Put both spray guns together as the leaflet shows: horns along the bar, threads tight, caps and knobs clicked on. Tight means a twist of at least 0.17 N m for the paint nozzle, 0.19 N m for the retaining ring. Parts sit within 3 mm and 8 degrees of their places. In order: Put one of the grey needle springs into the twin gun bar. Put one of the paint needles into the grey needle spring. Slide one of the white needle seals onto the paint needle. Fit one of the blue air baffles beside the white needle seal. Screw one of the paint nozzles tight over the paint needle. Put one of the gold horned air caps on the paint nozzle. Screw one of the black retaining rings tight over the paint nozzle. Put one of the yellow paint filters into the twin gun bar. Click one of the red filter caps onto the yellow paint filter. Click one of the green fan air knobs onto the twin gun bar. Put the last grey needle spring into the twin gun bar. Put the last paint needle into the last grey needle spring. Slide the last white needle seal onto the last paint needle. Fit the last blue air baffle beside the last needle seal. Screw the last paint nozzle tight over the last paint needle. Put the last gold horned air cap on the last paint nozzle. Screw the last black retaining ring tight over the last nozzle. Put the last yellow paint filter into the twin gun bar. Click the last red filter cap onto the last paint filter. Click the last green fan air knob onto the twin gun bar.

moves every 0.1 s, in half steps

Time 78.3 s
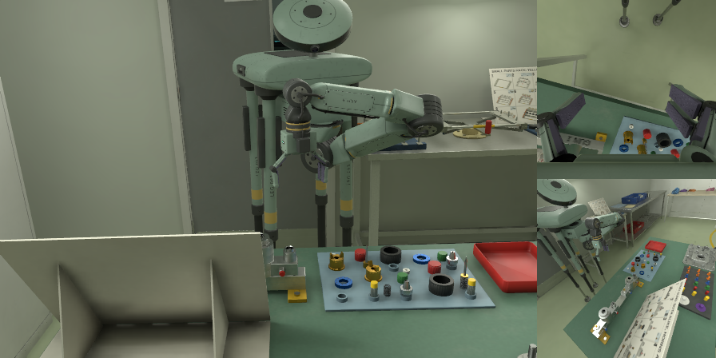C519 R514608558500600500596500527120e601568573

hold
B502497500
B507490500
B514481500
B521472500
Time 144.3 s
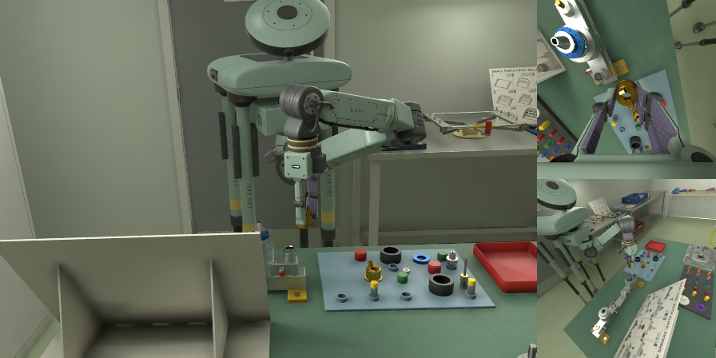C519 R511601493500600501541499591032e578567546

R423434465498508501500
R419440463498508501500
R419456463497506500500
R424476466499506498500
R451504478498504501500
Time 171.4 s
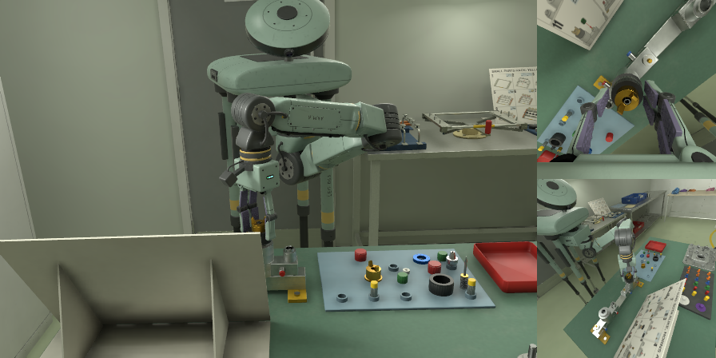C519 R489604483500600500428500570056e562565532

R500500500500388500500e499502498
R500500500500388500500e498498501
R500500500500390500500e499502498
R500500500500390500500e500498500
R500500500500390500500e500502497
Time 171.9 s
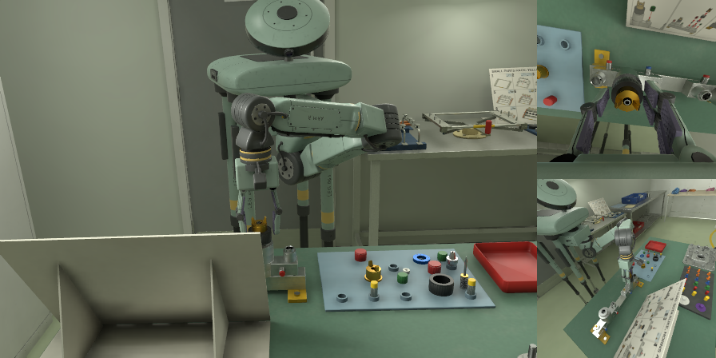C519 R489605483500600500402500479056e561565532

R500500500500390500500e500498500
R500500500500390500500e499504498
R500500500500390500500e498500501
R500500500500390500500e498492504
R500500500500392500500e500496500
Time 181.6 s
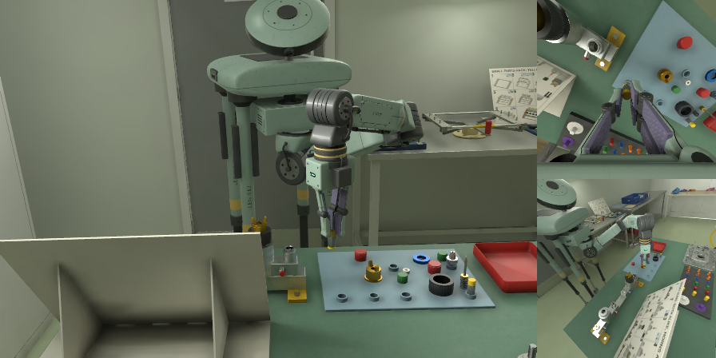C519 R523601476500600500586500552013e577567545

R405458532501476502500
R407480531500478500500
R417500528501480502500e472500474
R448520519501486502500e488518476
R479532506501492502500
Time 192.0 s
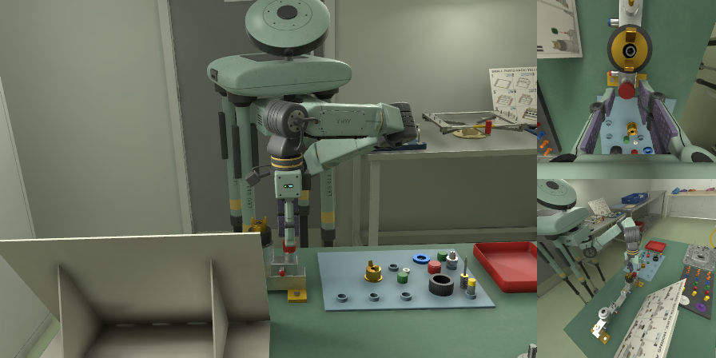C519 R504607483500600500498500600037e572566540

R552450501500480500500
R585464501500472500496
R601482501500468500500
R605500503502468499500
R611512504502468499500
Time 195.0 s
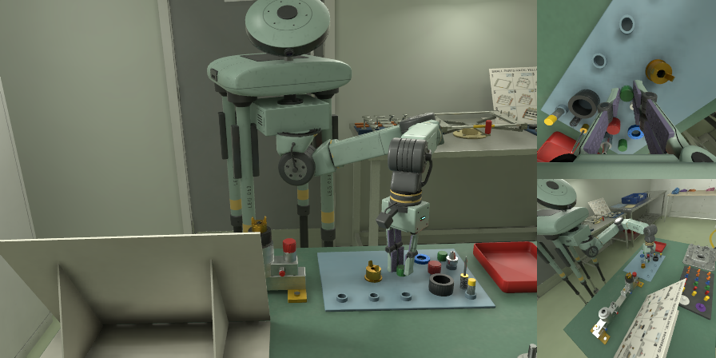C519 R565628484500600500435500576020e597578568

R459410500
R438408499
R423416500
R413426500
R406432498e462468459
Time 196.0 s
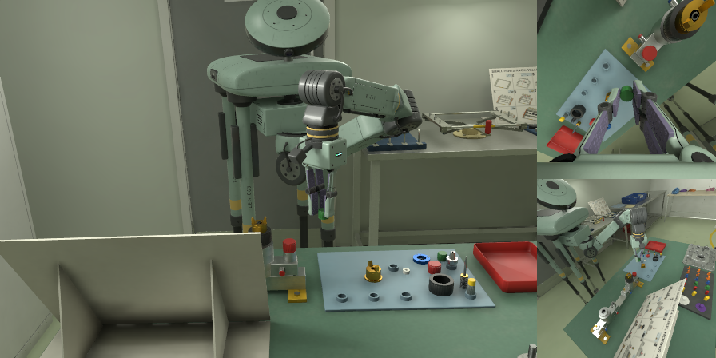C519 R520594484500600500435500576020e577561550

R391468498e441492442
R389474499
R385478500e432490447
R383486499e428504440
R388500498e429506447
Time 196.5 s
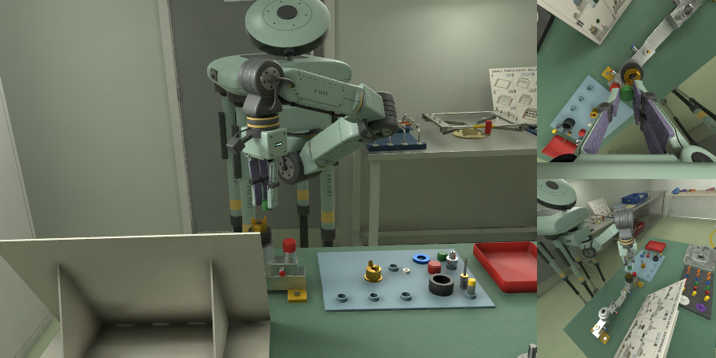C519 R491588483500600500435500576020e560559535

R392518500e432504457
R400538501
R433566500
R470586498
R494580499
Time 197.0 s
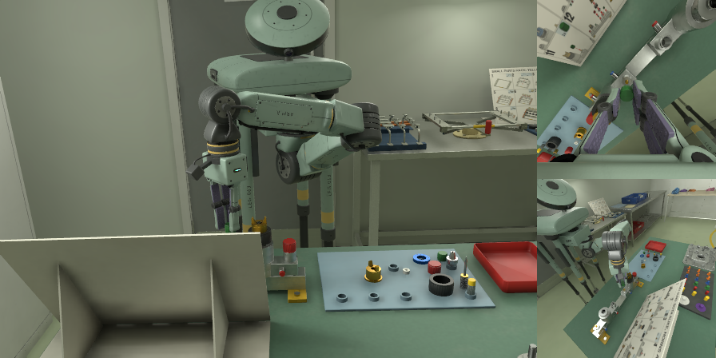C519 R473603483500600500435500576020e549563526

R502556499
R501526502
hold
hold
R502500499
hold
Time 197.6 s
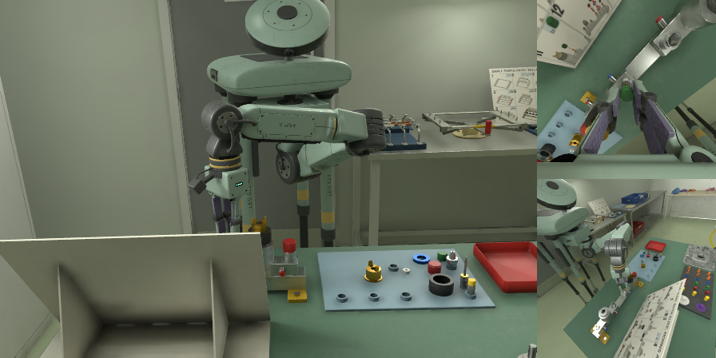C519 R473608483500600500435500576020e551566526

hold
hold
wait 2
R500512500
R500522500500500500490
R499524498
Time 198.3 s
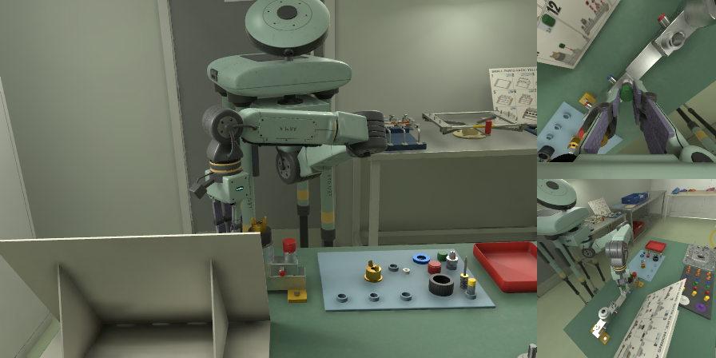C519 R473611483500600500435500576020e551567525

R499518498
R500516500
R500514500
R500514500
R500514500
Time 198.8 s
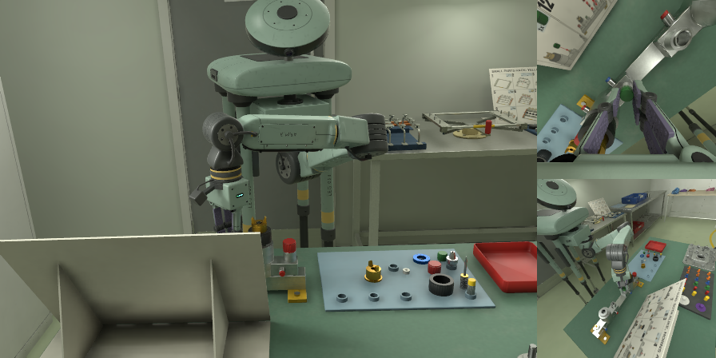C519 R473614483500600500435500576020e552568525

R502518499
R502522499
R502522499
R502520499
R502510499
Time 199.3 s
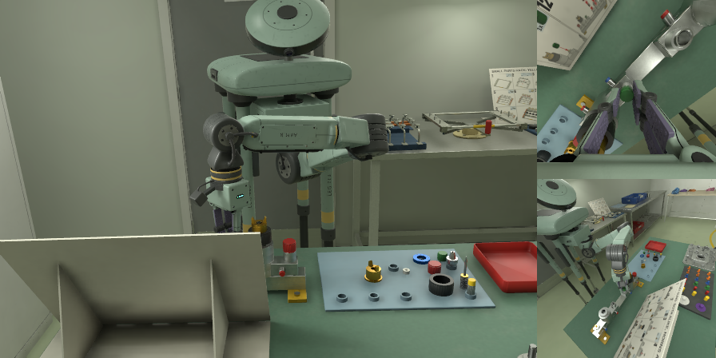C519 R473614483500600500434500576020e552569525

R502502499
R502496499
R502494499
hold
R502492499
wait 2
R502492499500500500511
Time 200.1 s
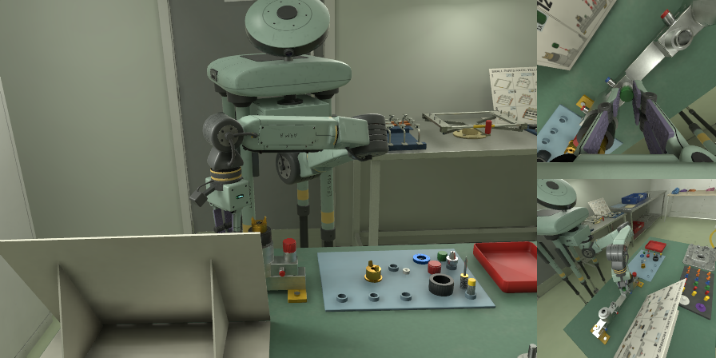C519 R473614483500600500435500576020e552569525

hold
hold
hold
R500488500
R500464500
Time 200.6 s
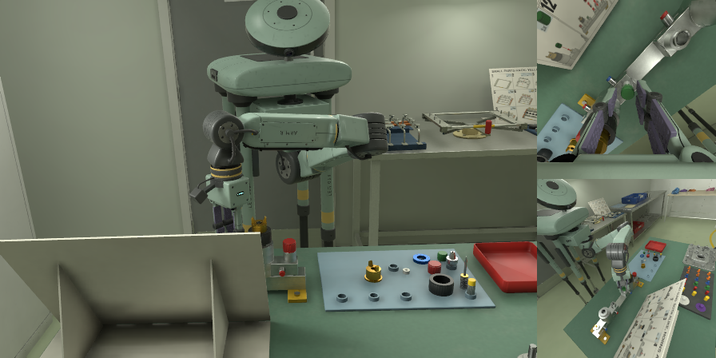C519 R474612483500600500435500576031e552568525

R500432500500498500500
R501406502500496500500
R520398499500490500500
R549408497500484500500
R580430495500478500490
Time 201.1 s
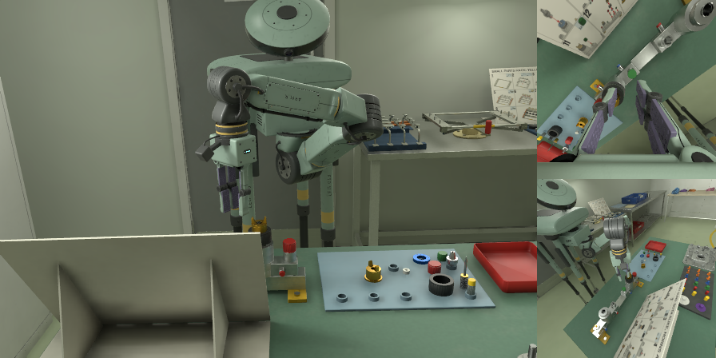C519 R480589483499600500428500570031e550559529

R603456494500476500500
R613480494500476497500
R617496493500476497500
R617504493502476499500
R615510493500476500500
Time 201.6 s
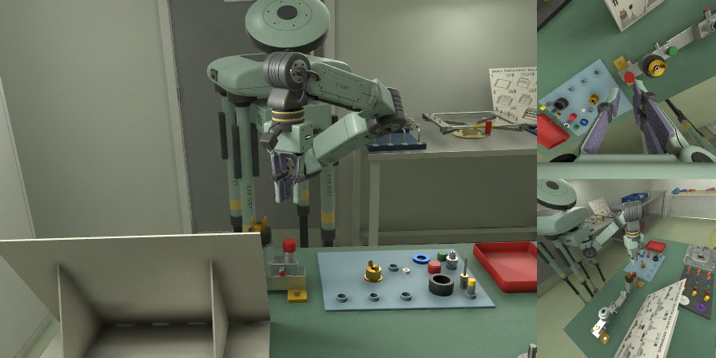C519 R509586481500600500415500553021e565558540

R616516491500476500500
R615520493502478499500
R613524494502478499500
R615526493502476499500
R615530493499476498500
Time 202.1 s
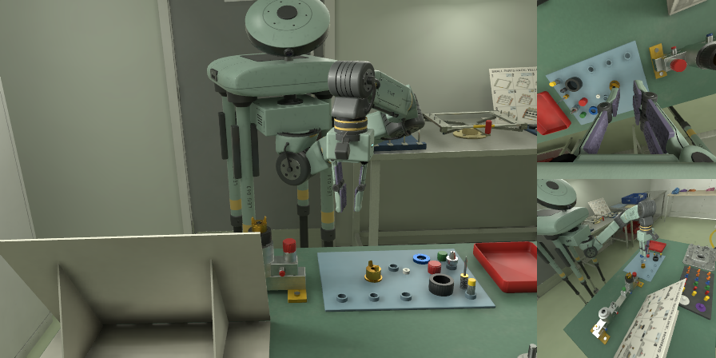C519 R539591479499600500406499534021e579562551

R610530494499478498500
R610534494499476498500
R612536492500476500500
R609540492502476499500
R607540493502478499500
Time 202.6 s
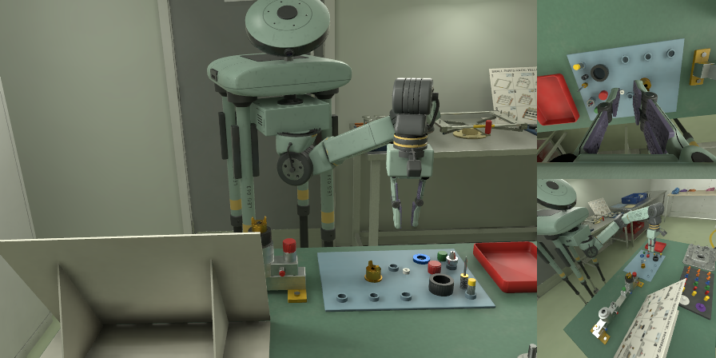C519 R567601477500600500401500514021e588568559

R606542494499478498500
R606546494499476498500
R600552494499476498500
R595558493500478500500
R573556495499482498500
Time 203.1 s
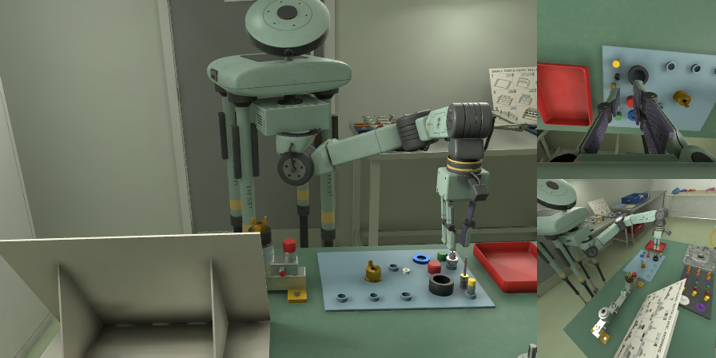C519 R593614475499600500400499493021e593575562

R543552496499488498500
R516536497499494498500
hold
hold
hold
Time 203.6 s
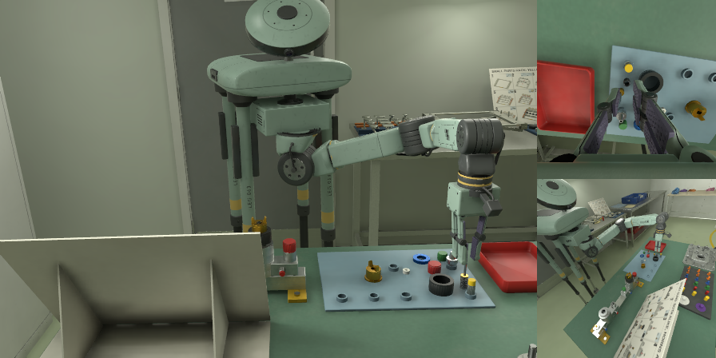C519 R596620475500600500401500489021e595579563

hold
R500500500
R500504500
R500522500
R501544502
R501558502
R500558500
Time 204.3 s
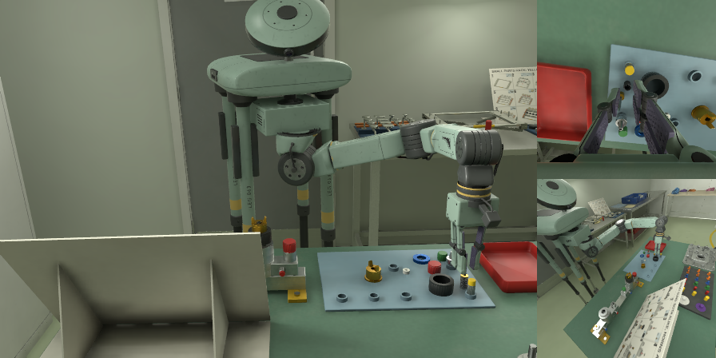C519 R597627475500600500401500489021e596582564

R499542498
R500524500500500500489
R500512500
R500506500
hold
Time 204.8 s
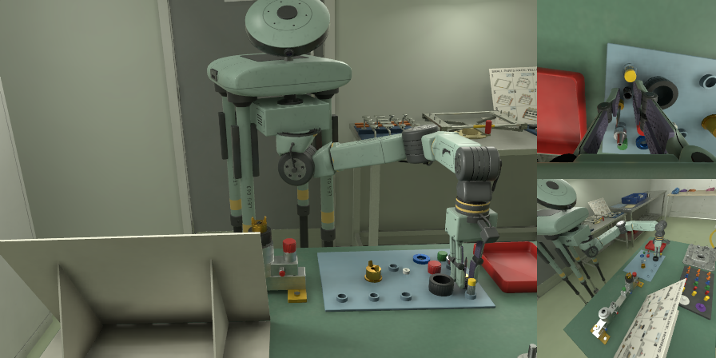C519 R597634475500600500401500489021e597585565

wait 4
R500500500500500500497
R500500500500500500497
R500500500500500500497
R500500500500500500497
R500500500500500500497
R500500500500500500497
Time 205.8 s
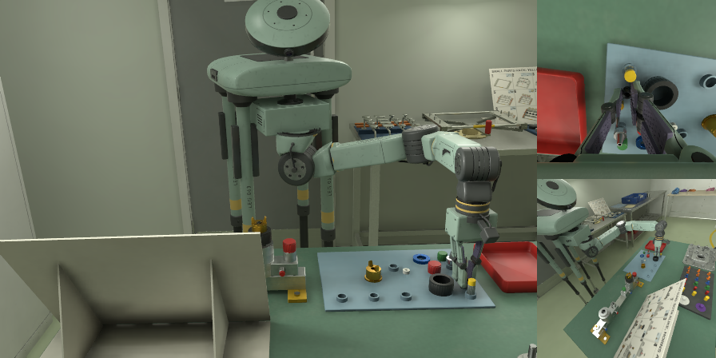C519 R597634475500600500401500489013e597585565

R500488500500500500497
R498464501500500500497
R490434500500500500497
R476410502500500500497
R456402502500500500497
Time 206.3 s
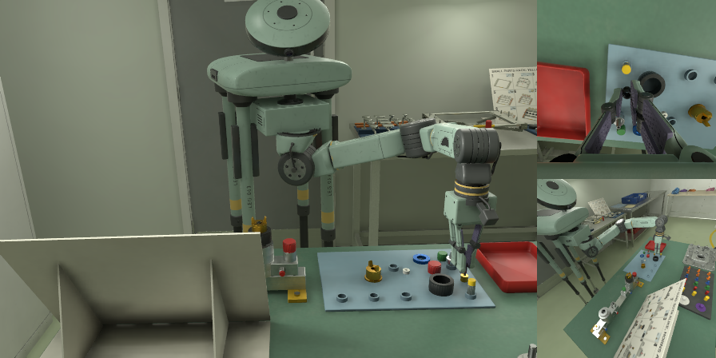C519 R594622475500600500401500489013e595580564

R434410504500500500497
R417424505502500499497
R403434504500500500497e477466485
R398444505500500500497e478472482
R394452506501500502497
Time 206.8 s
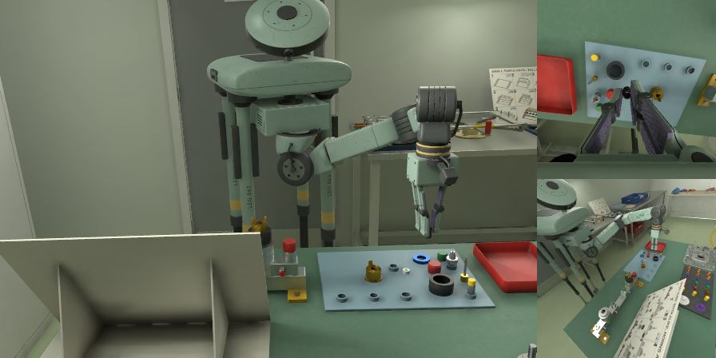C519 R573603477500600499401500489013e590569561

R390458506501500502505
R389466505
R386470505
R384474506
R387476506
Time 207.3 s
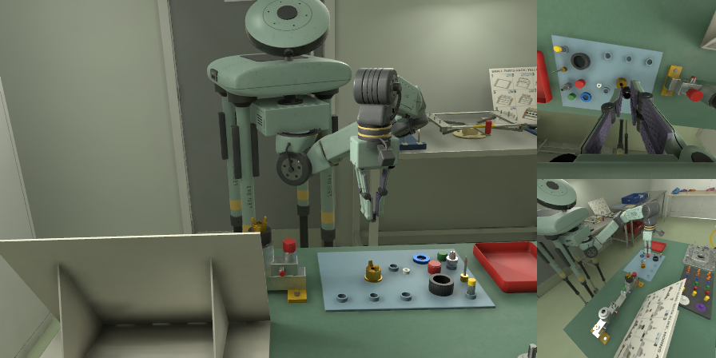C519 R545594478500600500401500489013e582562555

R384480506
R384482506
R385486507e457502447
R384488506e454508442
R384492506
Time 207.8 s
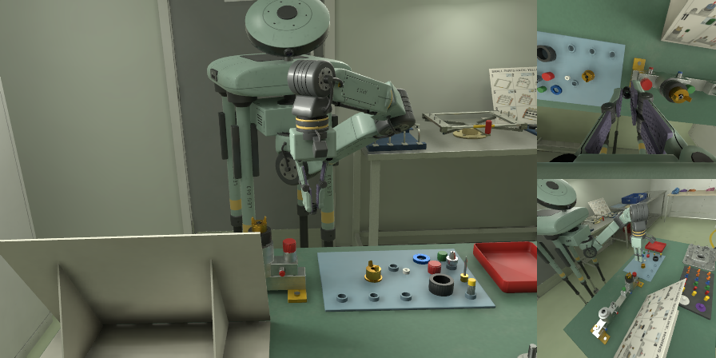C519 R514589480500600500401500489013e570559544

R387492506
R383492507e435506445
R383496504e431512443
R383500504e424504450
R384500506500500500500
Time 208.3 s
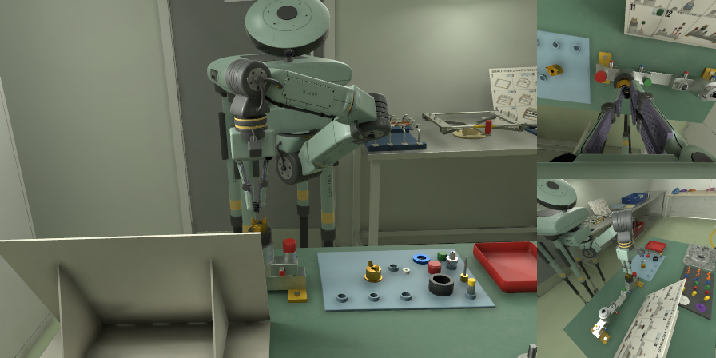C519 R485588481500600500401500489013e553559531

R383500507
R383504507
R387508506e413510465
R384510506e407524461
R386514505e405522471
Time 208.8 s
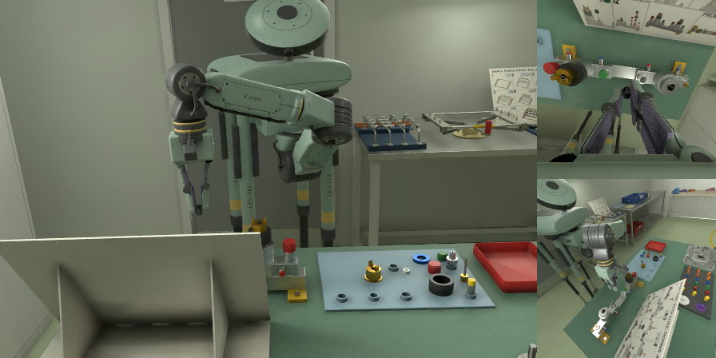C519 R455589483501600500401501489013e529559522

R387520506
R395526507
R418534504
R454540501
R486532498
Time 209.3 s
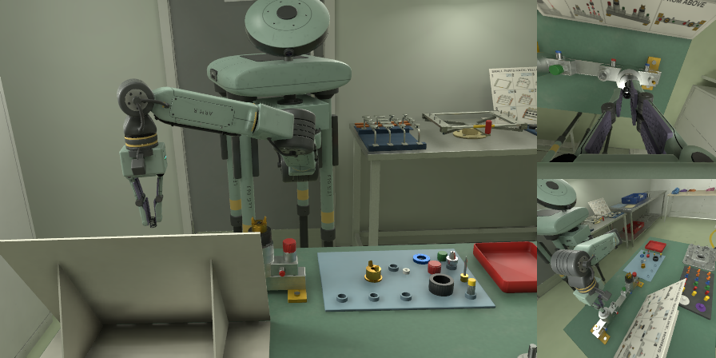C519 R432596485501600500401501489013e510563519

R499516498
hold
R500500500
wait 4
R498498501
hold
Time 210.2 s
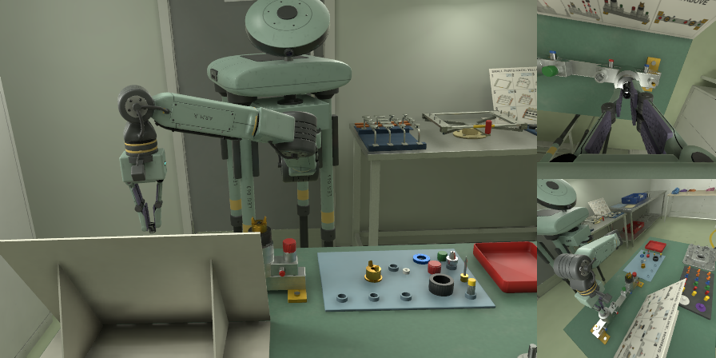C519 R432598485500600500401500489013e511564519

R500500500
hold
R500502500
R498512501
R498522501
R499524498
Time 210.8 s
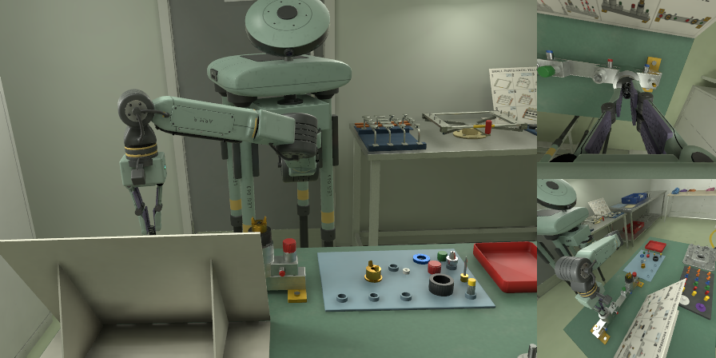C519 R431601485500600500401500489013e511565518

R502520499
R502516499
R500514500
R500508500
R500504500
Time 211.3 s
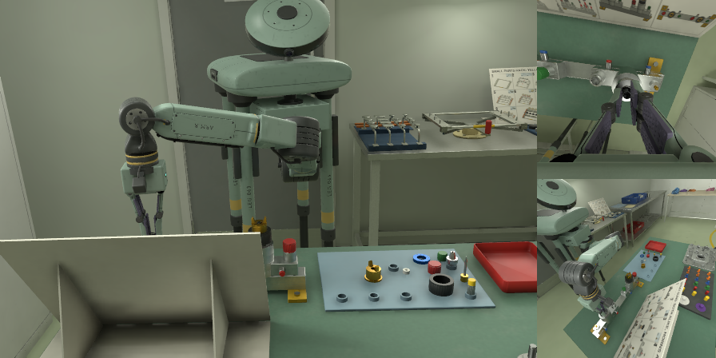C519 R431604485500600500401500489013e512567518

hold
hold
R500500500500500500511
hold
hold
hold
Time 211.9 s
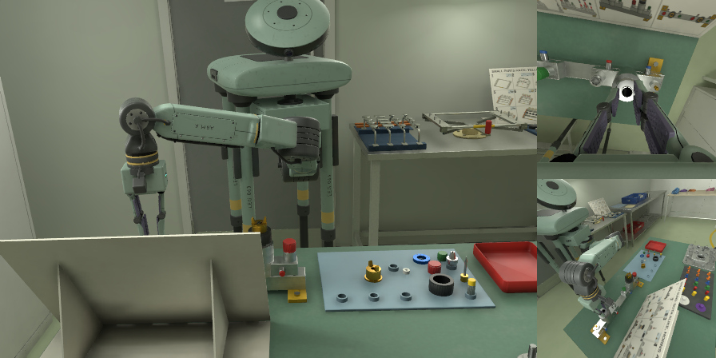C519 R431605485500600500401500489024e512567518

R500496500
R500476500
R504452502
R527438502
R557438501500500500493
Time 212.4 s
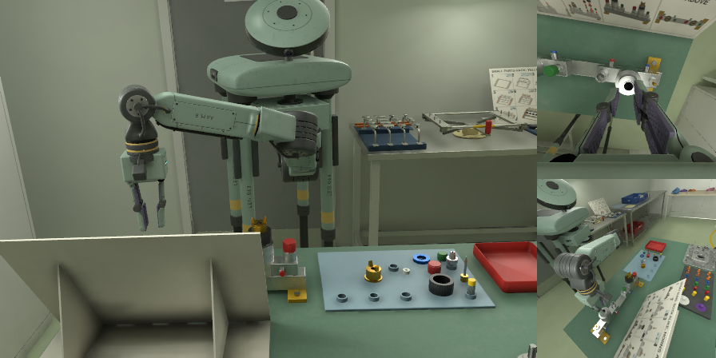C519 R433597485500600500401500489024e512563519

R588456498
R606476497
R614492498
R615496500
R618498500e599510521
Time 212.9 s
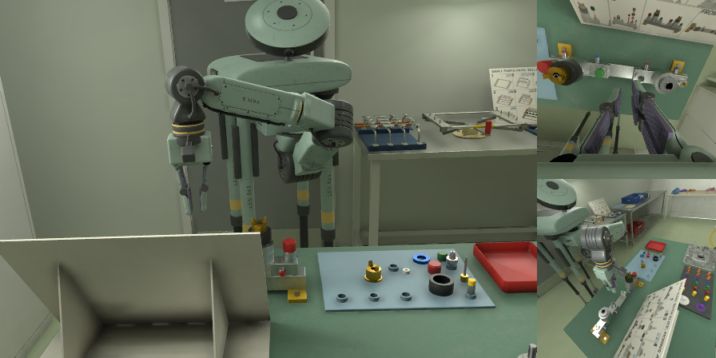C519 R459590484500600499401500489017e535560523

R617500501
R617504499
R615504500
R615506500
R615506500
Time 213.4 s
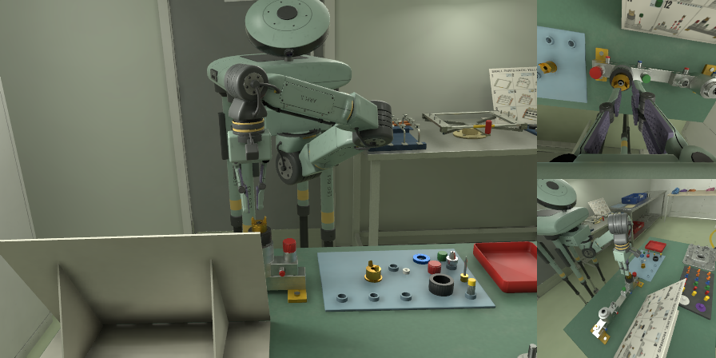C519 R489591484499600500401499489017e559563531

R615508500
R617508499
R615510500e565528540
R615510500e561524544
R612512499e554502557
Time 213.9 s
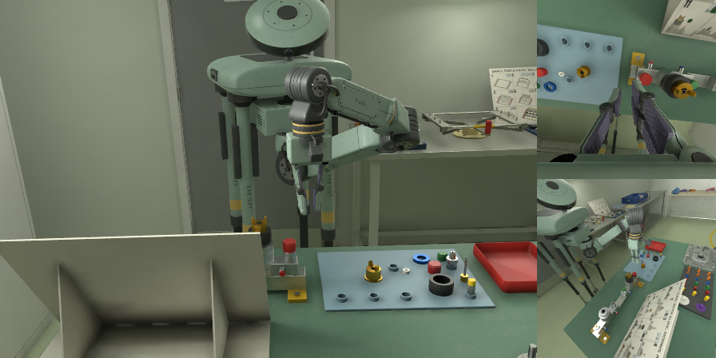C519 R518593484499600500401499489017e577569542

R614512498e547496562
R615514500
R614516498
R614518498e534500555
R612518499e528494554
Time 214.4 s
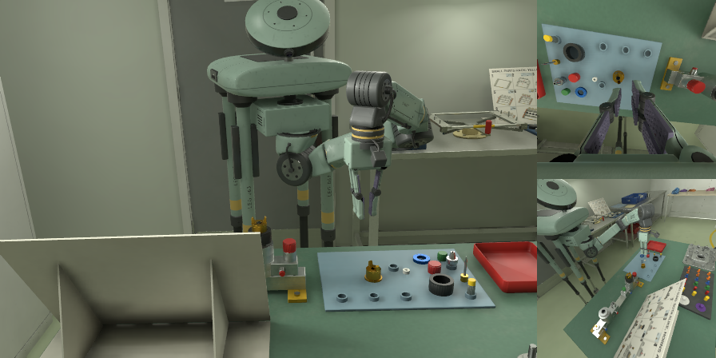C519 R548597484499600500401499489017e588571557

R614518501
R612522499
R612528499
R614530498e516502536
R610534499e512498531
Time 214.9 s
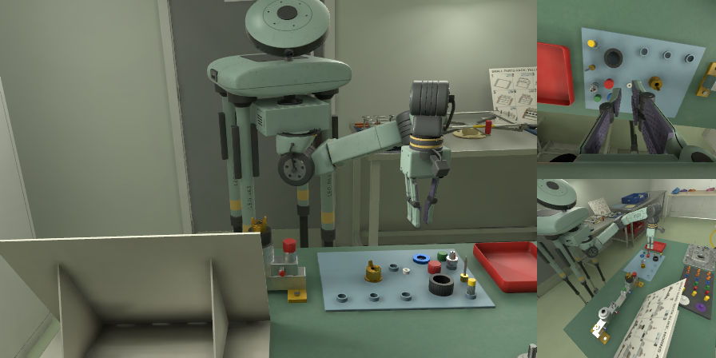C519 R577603484499600500401499489017e594573566

R605538500
R591552499
R576562498
R546560499
R517550499
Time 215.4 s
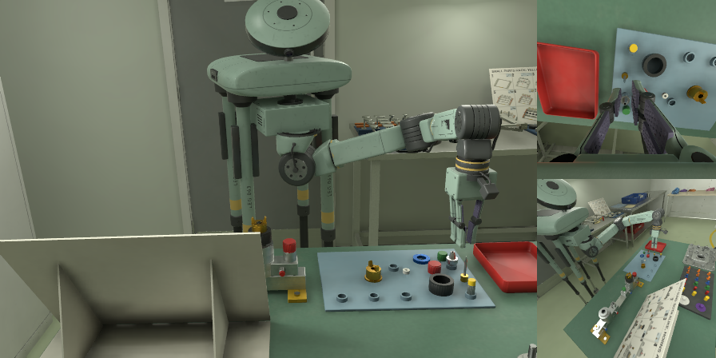C519 R599616484499600501401499489017e598579570

R500528500
hold
R500500500
hold
R499500498
hold
